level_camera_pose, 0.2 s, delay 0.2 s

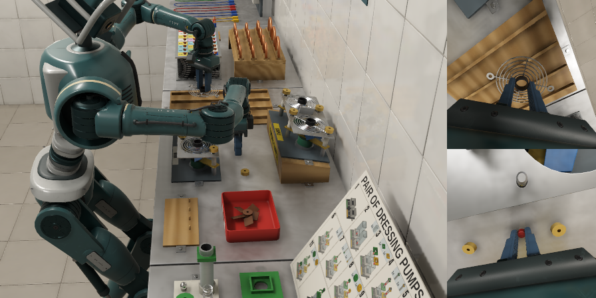R 45 925 1570, 1 100 -1, -6 2 100, 16. L -69 850 1877, -1 100 1, -75 -1 67, 27. Base. Camera 942, 0 51 86, 100 0 0
R511731643501600499494502600016 L483713719499600501425499567027 B500500500

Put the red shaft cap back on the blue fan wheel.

R511729643501600499494502600000 L483712719499600501425499567000
